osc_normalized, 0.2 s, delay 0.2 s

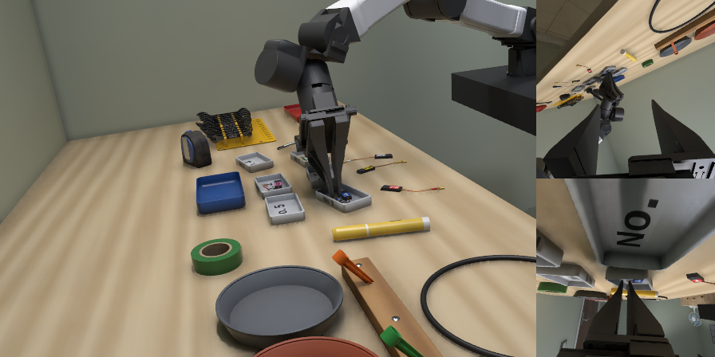R 547 57 799, -1 73 -69, -100 0 1, 7. L 294 228 938, 85 -28 -44, 42 87 26, 75. Camera 677 810 1089, -4 -95 -32, -99 9 -13

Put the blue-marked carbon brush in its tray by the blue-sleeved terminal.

[-0.002, -0.001, 0.002, 0.000, 0.000, 0.000, 1.00, 0.000, 0.000, 0.000, 0.000, 0.000, 0.000, -1.00]
